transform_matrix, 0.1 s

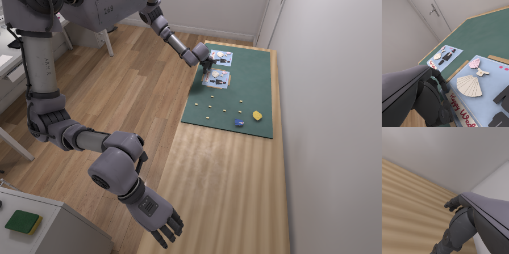R 486 -386 1040, 0 0 -100, 100 0 0, 96, tips 15 -12 123, 26 105 124, 5 106 125, -16 106 122, -40 102 103. L 155 489 836, 0 0 -100, 18 -98 0, 11, tips 15 -28 108, 23 -65 109, 5 -44 74, -11 -40 66, -27 -38 59. Base. Camera 627 -488 1654, -31 53 -79, 84 53 3
right matrix: 0.000 1.000 -0.001 0.486 1.000 0.000 0.000 -0.386 0.000 -0.001 -1.000 1.040; gripper: 0.096; thumb: 0.015 -0.012 0.123; index: 0.026 0.105 0.124; middle: 0.005 0.106 0.125; ring: -0.016 0.106 0.122; little: -0.040 0.102 0.103
left matrix: 0.984 0.180 -0.003 0.155 0.180 -0.984 0.002 0.489 -0.003 -0.002 -1.000 0.836; gripper: 0.011; thumb: 0.015 -0.028 0.108; index: 0.023 -0.065 0.109; middle: 0.005 -0.044 0.074; ring: -0.011 -0.040 0.066; little: -0.027 -0.038 0.059
base: 0.000 0.000 0.000

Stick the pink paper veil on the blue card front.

left matrix: 0.984 0.178 -0.001 0.155 0.178 -0.984 -0.005 0.489 -0.002 0.005 -1.000 0.831; thumb: 0.015 -0.028 0.109; index: 0.022 -0.065 0.109
